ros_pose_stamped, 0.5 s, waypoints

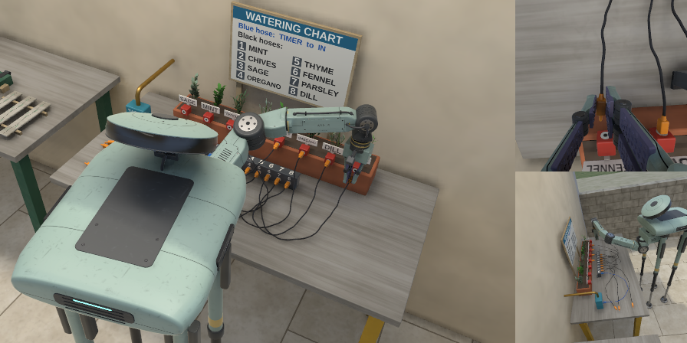R 633 -450 145, -1 0 -100, 26 97 0, 13. Base. Camera -701 -386 1320, 72 14 -67, 25 -97 6
pose: {position: {x: 0.6330, y: -0.4501, z: 0.1452}, orientation: {x: -0.130, y: -0.992, z: 0.000, w: 0.004}}
gripper: {position: 0.0129}
base: {forward: 0.0000, left: 0.0000, turn_left: 0.000}

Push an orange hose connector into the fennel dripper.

pose: {position: {x: 0.6649, y: -0.4547, z: 0.1336}, orientation: {x: -0.083, y: -0.997, z: -0.001, w: -0.001}}
gripper: {position: 0.0001}
